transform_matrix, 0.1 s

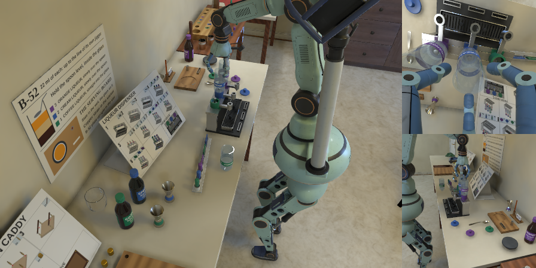R 383 -135 265, -1 1 -100, 31 95 0, 62, tips 0 -39 146, 34 19 146, -34 19 147. Base. Camera 112 1165 1094, 20 -71 -68, -96 -27 0
matrix: -0.950 0.312 -0.005 0.383 0.312 0.950 0.006 -0.135 0.007 0.004 -1.000 0.265; gripper: 0.062; thumb: 0.000 -0.039 0.146; index: 0.034 0.019 0.146; middle: -0.034 0.019 0.147
base: 0.000 0.000 0.000

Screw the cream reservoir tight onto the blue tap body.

matrix: -0.999 -0.039 -0.007 0.383 -0.039 0.999 0.004 -0.135 0.007 0.004 -1.000 0.260; gripper: 0.063; thumb: 0.000 -0.038 0.146; index: 0.033 0.019 0.146; middle: -0.035 0.019 0.147
